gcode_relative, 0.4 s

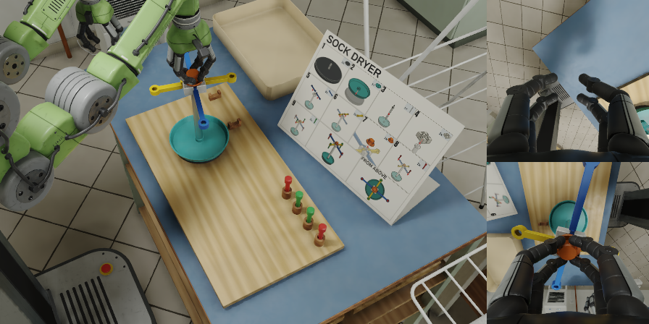R 507 26 276, 1 1 -100, -100 -1 -1, 4, tips 19 -11 146, 18 9 146, -18 9 146, -18 -8 146. L 383 374 153, 0 0 -100, 82 -58 0, 31, tips 19 24 147, 18 -24 147, -18 -24 147, -18 24 147. Base. Camera 190 -810 1108, 29 53 -80, 88 -47 0

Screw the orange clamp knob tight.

T1 G91 G1 X0.1 Y0.1 Z-3.1 A0.2 B0.1 C-46.6 S0.0
T1 M100 (thumb) 0.0 2.3 -1.3
T1 M100 (index) 0.0 -2.6 -1.2
T1 M100 (middle) 0.0 -3.0 -1.7
T1 M100 (ring) 0.0 2.9 -1.7
T2 G91 G1 X0.0 Y0.0 Z0.0 A0.0 B0.0 C0.0 S31.1
